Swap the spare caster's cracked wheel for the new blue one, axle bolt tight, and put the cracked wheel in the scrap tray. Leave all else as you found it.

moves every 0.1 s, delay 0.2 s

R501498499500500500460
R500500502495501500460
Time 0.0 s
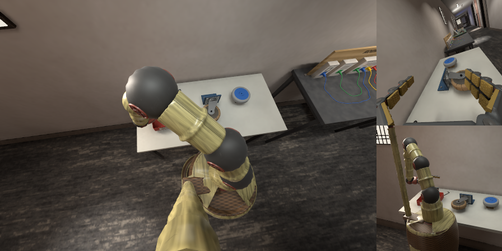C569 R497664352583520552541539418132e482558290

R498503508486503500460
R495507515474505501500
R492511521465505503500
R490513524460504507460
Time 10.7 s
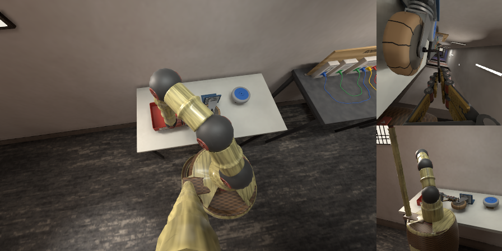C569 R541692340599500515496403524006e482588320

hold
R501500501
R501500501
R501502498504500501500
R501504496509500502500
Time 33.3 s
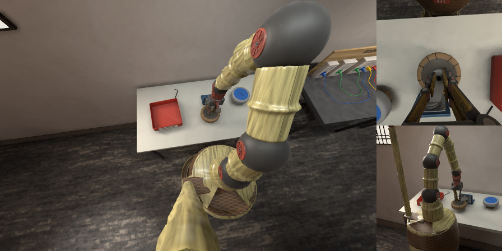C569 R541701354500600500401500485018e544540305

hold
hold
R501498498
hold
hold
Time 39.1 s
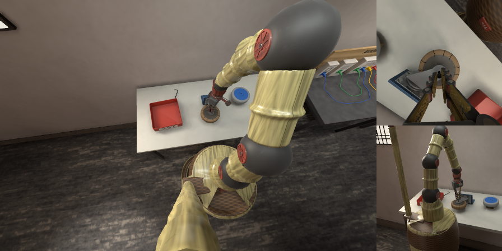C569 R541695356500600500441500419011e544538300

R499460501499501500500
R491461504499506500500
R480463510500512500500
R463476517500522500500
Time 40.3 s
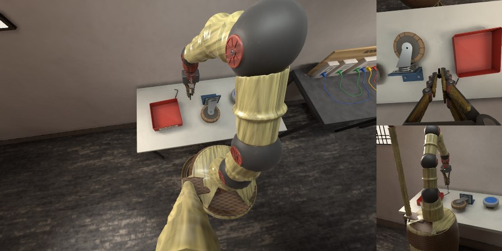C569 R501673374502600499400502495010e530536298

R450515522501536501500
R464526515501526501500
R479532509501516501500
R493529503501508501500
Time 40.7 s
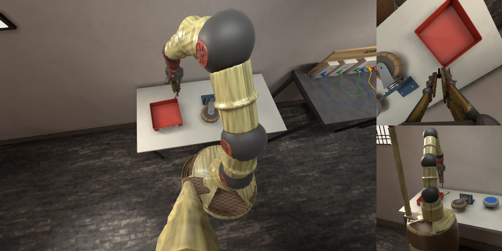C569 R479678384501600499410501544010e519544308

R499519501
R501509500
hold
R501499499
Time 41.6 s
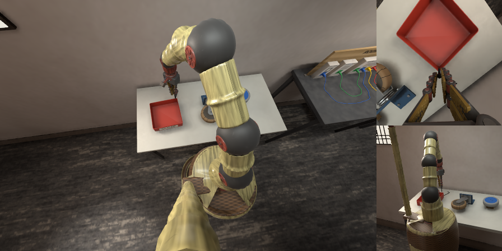C569 R475689386500600500415500553010e513551315

R504522502496500503500
R506525503494499505500
R505523504493500506500
R504518503493500505500
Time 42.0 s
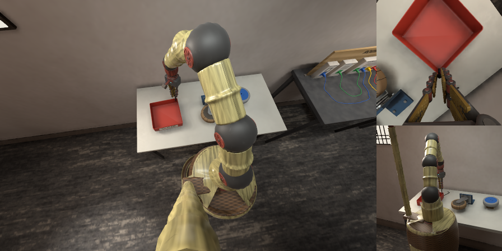C569 R476698387498600495415501553010e513556319

R503512502495500503500
R502504500
R501500499500500501500
R501498499
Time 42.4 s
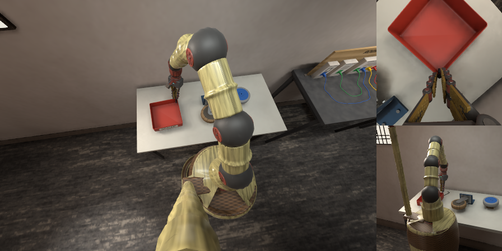C569 R477705388492599486415500553010e514563327

hold
hold
hold
hold
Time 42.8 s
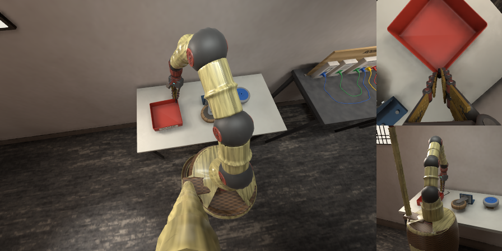C569 R477705388492599487415500553010e514563327

R501500499
R501502499
R501504499
R501505499
R502505498
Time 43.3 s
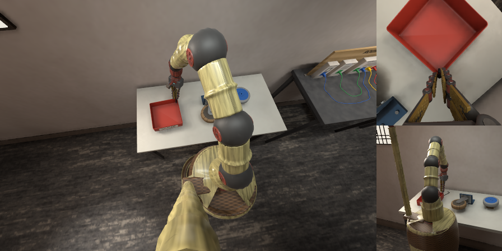C569 R477706388492599487415500553010e514564328

R501498499
R501498498
hold
hold
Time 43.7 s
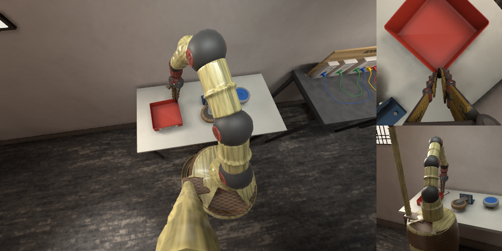C569 R477707388491599487415500553010e513565329

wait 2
R501498499500500500540
R501498499500500500540
R501498499500500500540
R502498498500500500540
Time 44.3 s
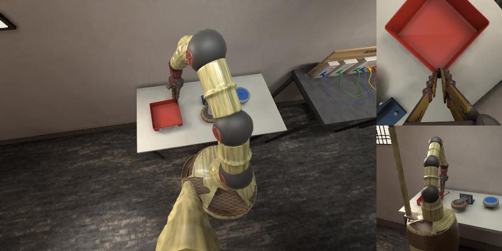C569 R477707388492599487415500553010e513564328

R502498499500500500540
R501498499500500500540
R501498499500500500537
hold
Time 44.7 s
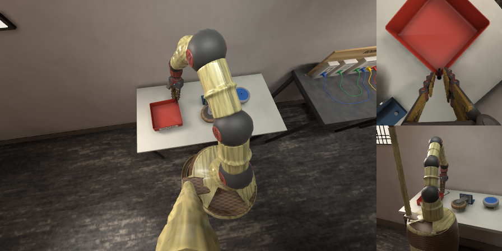C569 R477707388492599487415500553027e514564328

R501498499
hold
hold
hold
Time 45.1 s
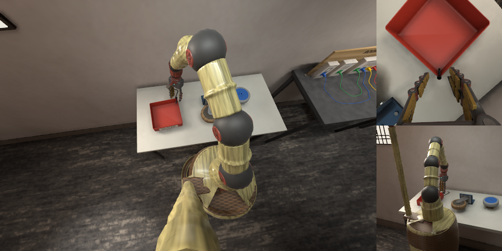C569 R477707388492599486415500553060e514564328

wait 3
R501492500
R502484501
R503469502503500499500
R504455502506500497500
R508447499514496497500
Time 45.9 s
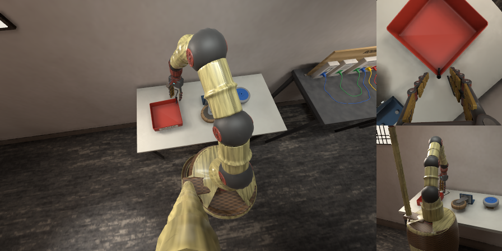C569 R477705388492599487415500553060e514563327

R516451493521492499500
R524466486528487503500
R530480483531483507500
R534494481533481506500
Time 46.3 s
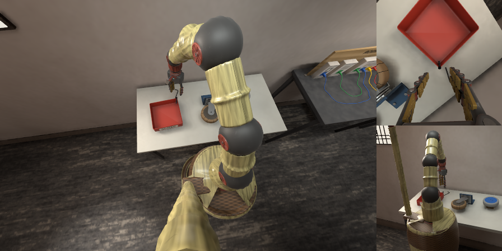C569 R481687388495600504412494548060e519548312

R536499482535481503500
R534500481535482501500
R534499481535484498500e513506490
R537499481536487494500e507512506
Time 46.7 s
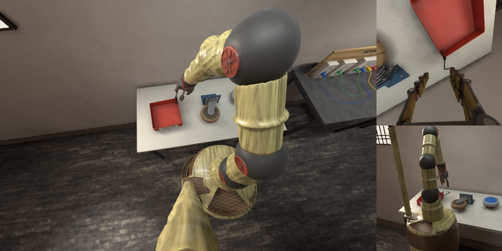C569 R492682382481587545406471517060e530537294

R538500480536488488500
R541501476536485482500
R546501471534481474500
R547502468530479470500
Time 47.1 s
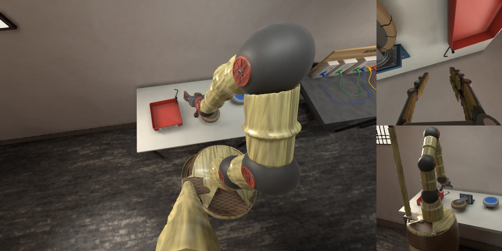C569 R506682375473559576404478483060e534541293

R542502471524481470500
R537502475520484472500
R533502477518485474500
R532503478516486476500
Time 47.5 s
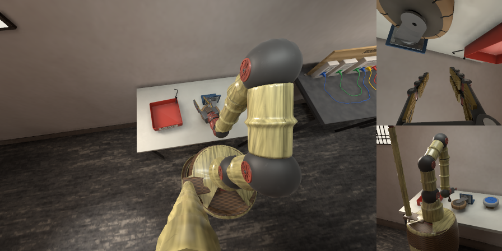C569 R523682362467536587413526457060e545553303

R532503478514486478500
R531502478514486478500
R531502477514486478500
R531502477513486478500
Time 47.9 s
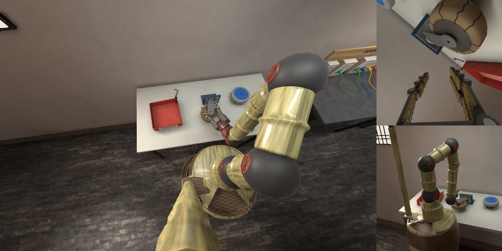C569 R535684354460528587438562452060e566561302

R532503477513485479500
R533503476513484479500
R538507473516482478500
R543510468519480477500
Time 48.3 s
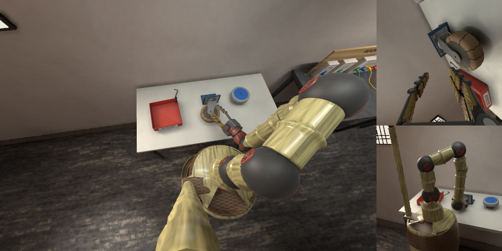C569 R547684345451525583470585457060e584563290

R540521471519481481500
R528535481518487490500
R513546492516491499500
R499548503513495504500
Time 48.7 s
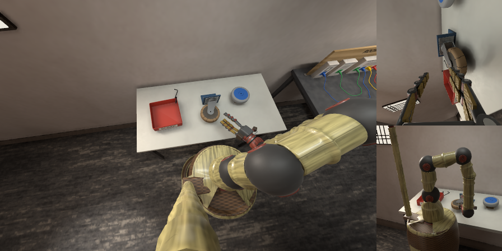C569 R562689333437521575505597477060e600570278

R490542510509498505500
R486530511504501504500
R488517508502501502500
R494506504
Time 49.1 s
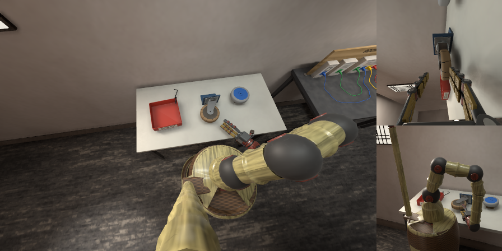C569 R563707333430504572503600497060e614600284

R498501501
hold
hold
hold
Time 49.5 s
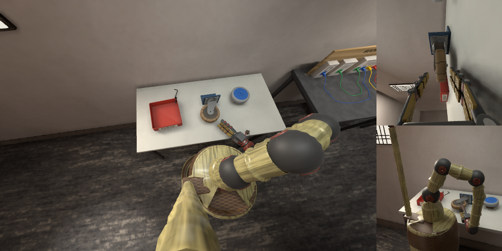C569 R561711335431501572501600500060e615607288

hold
hold
R498499500
Re491499499
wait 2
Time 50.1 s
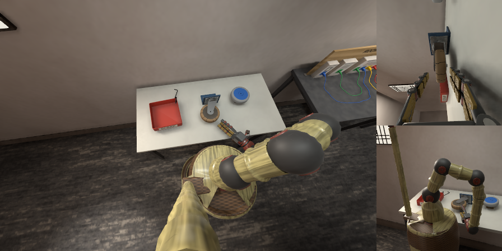C569 R561712335431502572502600499060e614606288

hold
hold
R496500503500500501500
R492502507
R487503512501500501500
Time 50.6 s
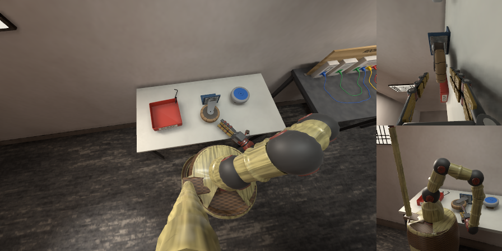C569 R561712335431502572502600499060e613606288

R485502515
R483501515
R484499515
R486498512
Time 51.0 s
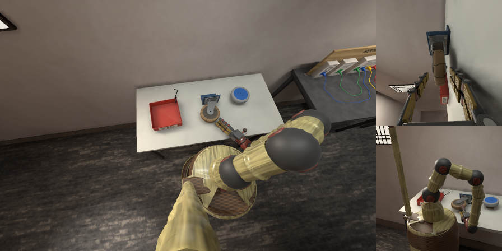C569 R557713340431500572500600500060e610609294

R490498508
R495499503
R498499500
Re495502498
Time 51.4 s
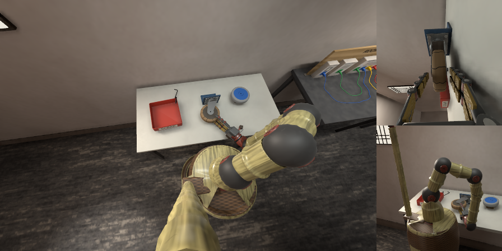C569 R552713345431500572500600500060e606609300

hold
hold
hold
R500498499500500500460
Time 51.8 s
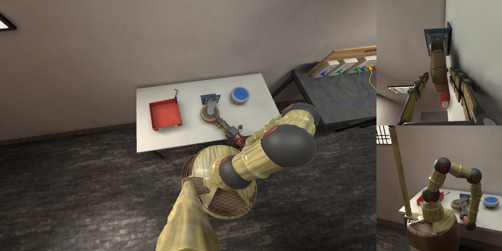C569 R551713346431500572500600500060e605609300

R500498499500500500460
R499498499500500500460
hold
hold
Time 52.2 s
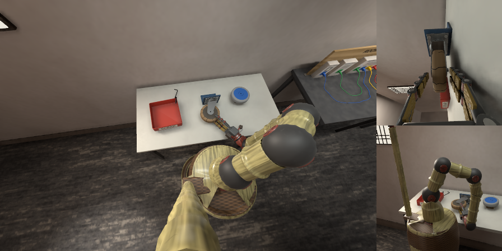C569 R551713346431500572500600500060e605609300

R499499499500500500460
R499499499500500500460
R500499499500500500460
hold
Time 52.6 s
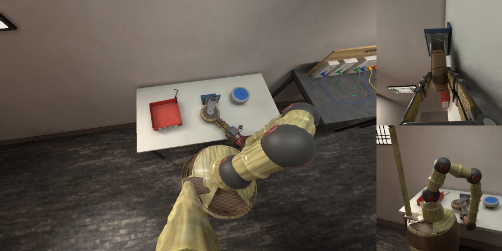C569 R551713346431500572500600499039e605609300

hold
hold
hold
R503498495
R508498490
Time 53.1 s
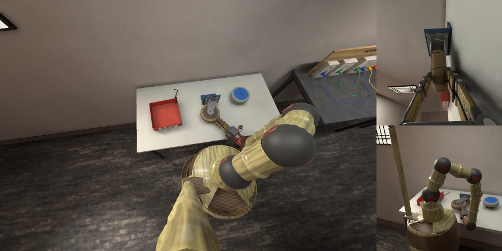C569 R551713346431500572500600500039e605609300

R514498484
R518498480
R523498474
R528498469
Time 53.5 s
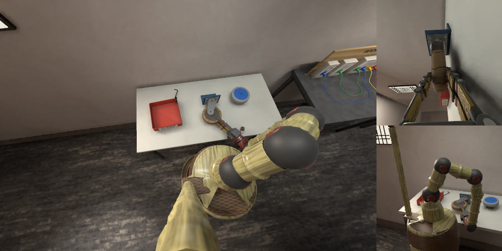C569 R555713341431500572500600499039e608609296

R532497466
R531493466
R524477473499500498500
R515459483496500495500
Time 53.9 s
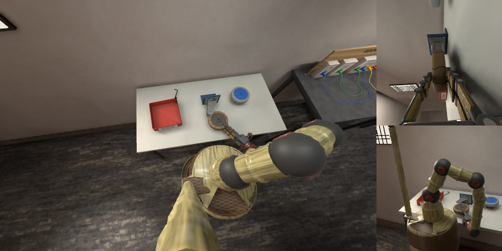C569 R567713329431502572501600498039e616608282

R506443493493500493500
R498438498493499493500
R490439504493499493500
R481445509493498493500
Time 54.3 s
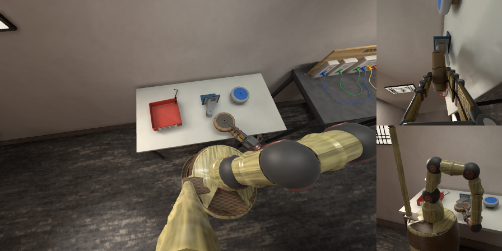C569 R572697324432514572509599490039e612588271

R468457516493497493500
R457468522494496493500
R450479526495496494500
R448486526495496494500
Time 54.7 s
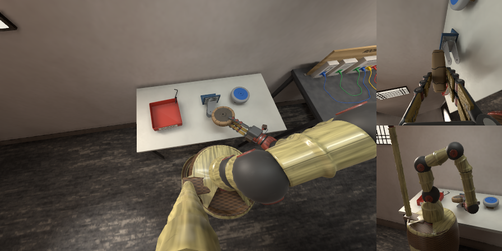C569 R564679328433531568522595478039e589558270

R447491524495496495500
R447492523495496495500
R447493521496496495500
R446494519497496496500
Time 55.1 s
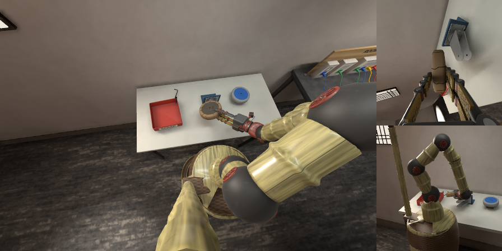C569 R543674339434544561533590470039e567547271

R446496516497496496500
R445497514497497496500
R444498513497496496500e483496505
R442500511497496497500e485498510
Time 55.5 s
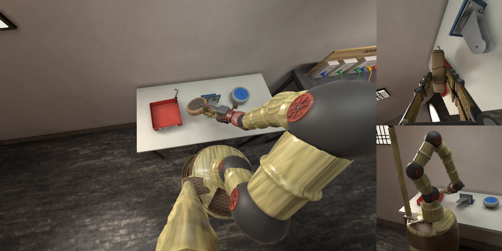C569 R522674347436554554542584466039e554542268

R441502510497496497500e485501512
R441503508497496497500
R441502506498496497500
R441502506498496498500
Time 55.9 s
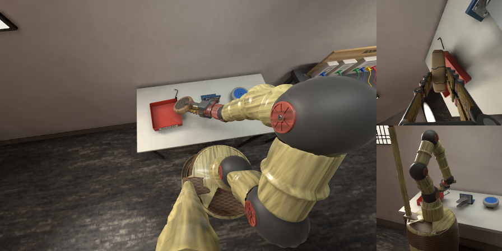C569 R499677351438562548550579463039e547541269

R441504506498496498500
R442506507497496498500
R449513506498496498500
R457521505498497498500
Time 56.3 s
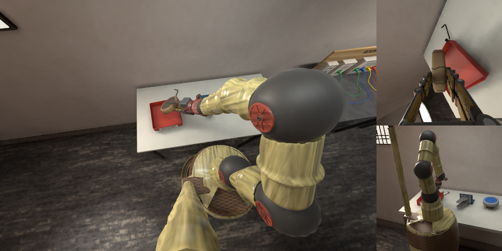C569 R475679354440568542556574462039e539543274

R470529503499498499500
R481533501
R492531500
R498522499501499501500
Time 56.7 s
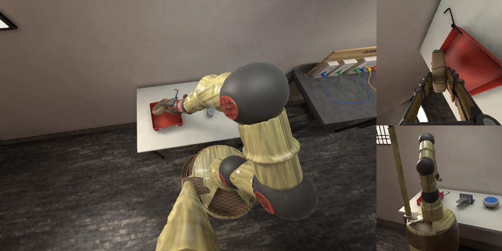C569 R460690356441571538560570461039e530549283

R500511500
R500503499
hold
hold
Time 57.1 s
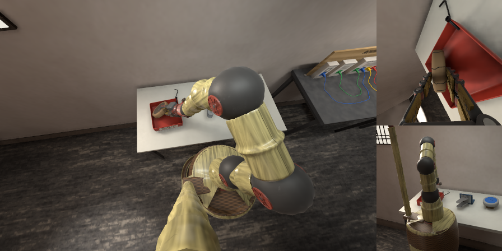C569 R458699356441571538560570462039e525556288

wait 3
R502497499
R503496499
hold
hold
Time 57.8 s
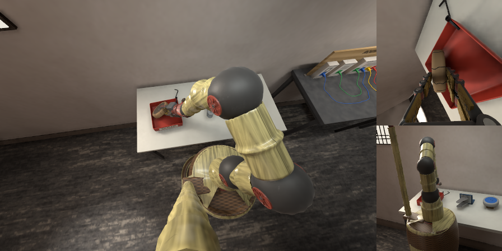C569 R458699356441571538560570462039e525557288

hold
R501498499
R501500499
R501502499
R501502499
